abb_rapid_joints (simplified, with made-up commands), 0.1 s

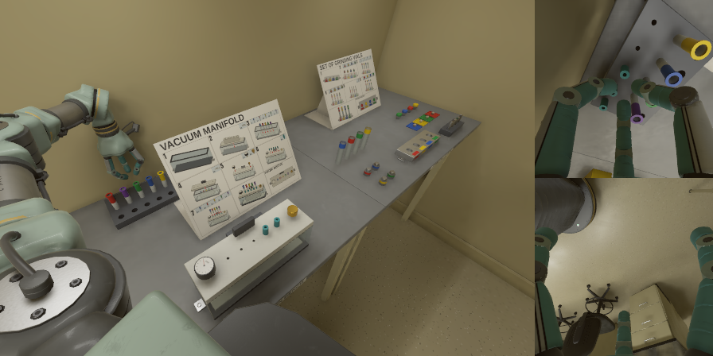R joints 162 67 -127 102 -123 153 -129, 333 -429 442, 0 0 -100, 14 -99 0, 142, tips 0 -84 145, 73 42 146, -72 42 146. L joints 74 86 -85 54 -114 97 -107, 309 754 103, 0 0 -100, 71 -71 0, 21, tips 0 18 146, 16 -9 147, -16 -9 146. Torso joints 420. Base. Head 35 42. Camera 92 49 612, 60 43 -68, 58 -82 0
T_ROB_R: MoveAbsJ [162.0,66.7,-127.1,101.8,-123.2,153.0,-129.5], v10, fine, tool0;
T_ROB_R: g_MoveTo 142.1;
T_ROB_R: Set_thumb [0.0,-83.7,145.5];
T_ROB_R: Set_index [73.0,41.6,145.5];
T_ROB_R: Set_middle [-72.4,42.3,145.8];
T_ROB_L: MoveAbsJ [74.2,86.4,-85.0,54.2,-114.0,96.7,-107.0], v10, fine, tool0;
T_ROB_L: g_MoveTo 20.6;
T_ROB_L: Set_thumb [0.0,18.4,146.3];
T_ROB_L: Set_index [16.1,-8.9,146.6];
T_ROB_L: Set_middle [-15.5,-9.2,146.3];
Set_torso [420.2];
Set_base [0.0,0.0,0.0];
Set_head [35.2,42.4];

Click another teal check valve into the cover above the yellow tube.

T_ROB_R: Set_thumb [0.0,-83.8,145.4];
T_ROB_R: Set_index [73.1,41.6,145.4];
T_ROB_R: Set_middle [-72.4,41.5,145.8];
T_ROB_L: MoveAbsJ [74.2,86.5,-85.0,54.7,-114.1,96.7,-106.6], v20, fine, tool0;
T_ROB_L: g_MoveTo 20.7;
T_ROB_L: Set_thumb [0.0,18.5,146.3];
T_ROB_L: Set_index [15.9,-8.9,146.6];
T_ROB_L: Set_middle [-15.8,-9.3,146.4];
Set_base [0.0,-0.1,0.0];
Set_head [35.3,42.4];
